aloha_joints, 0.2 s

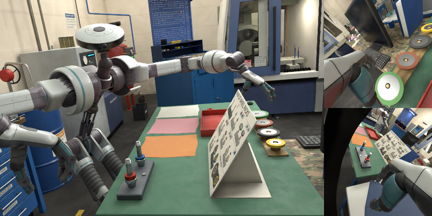R joints -8 94 50 80 127 -92 -74, 582 -655 227, 0 -1 -100, 32 95 -1, 58, tips 21 18 154, 30 97 155, 6 97 155. L joints 113 77 -78 100 72 -61 29, 762 509 124, 0 0 -100, -100 -3 0, 119, tips 21 25 145, 30 -141 147, 6 -142 147. Torso joints 383. Base. Camera 1184 -946 546, -57 77 -28, 82 57 -11
[1.969, 1.335, -1.355, 1.749, 1.254, -1.070, 0.504, 1.00, 0.021, 0.025, 0.145, 0.030, -0.141, 0.147, 0.006, -0.142, 0.147, -0.136, 1.649, 0.873, 1.402, 2.222, -1.608, -1.285, 0.49, 0.021, 0.018, 0.154, 0.030, 0.097, 0.155, 0.006, 0.097, 0.155, 0.383, 0.000, 0.000, 0.000]

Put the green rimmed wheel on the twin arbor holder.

[1.948, 1.326, -1.361, 1.746, 1.235, -1.048, 0.518, 1.00, 0.021, 0.022, 0.146, 0.030, -0.138, 0.148, 0.006, -0.140, 0.148, -0.136, 1.649, 0.873, 1.402, 2.222, -1.608, -1.285, 0.49, 0.022, 0.018, 0.154, 0.030, 0.097, 0.155, 0.006, 0.097, 0.155, 0.383, 0.000, 0.000, 0.000]
